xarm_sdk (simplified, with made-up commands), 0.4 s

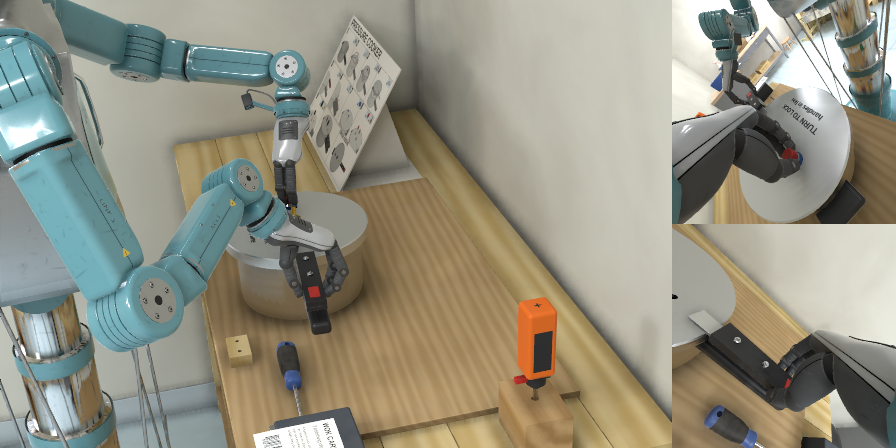R 401 -160 157, 0 0 -100, 98 -18 0, 27, tips 15 24 124, 21 66 125, 4 66 125. L 455 143 170, 0 0 -100, 34 94 0, 12, tips 16 -32 124, 24 -60 125, 6 -59 125. Base. Camera 34 -1503 994, 26 85 -46, 94 -33 -7
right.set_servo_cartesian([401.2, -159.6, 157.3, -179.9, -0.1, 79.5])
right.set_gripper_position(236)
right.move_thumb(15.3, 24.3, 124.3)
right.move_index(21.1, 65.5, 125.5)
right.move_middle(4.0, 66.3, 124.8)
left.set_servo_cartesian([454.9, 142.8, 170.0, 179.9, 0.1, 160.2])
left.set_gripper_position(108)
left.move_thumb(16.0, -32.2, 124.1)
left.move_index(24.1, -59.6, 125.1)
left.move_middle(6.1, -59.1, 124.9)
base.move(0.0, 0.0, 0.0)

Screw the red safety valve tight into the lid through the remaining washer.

right.set_servo_cartesian([400.9, -159.5, 157.4, -179.9, -0.1, 79.5])
right.set_gripper_position(105)
right.move_thumb(17.8, 44.4, 118.6)
right.move_index(20.3, 50.7, 120.7)
right.move_middle(3.9, 61.7, 123.2)
left.set_servo_cartesian([453.9, 143.4, 169.6, 179.5, 0.1, 172.5])
left.set_gripper_position(158)
left.move_thumb(15.9, -28.7, 124.2)
left.move_index(24.2, -63.6, 124.9)
left.move_middle(6.1, -61.5, 125.0)
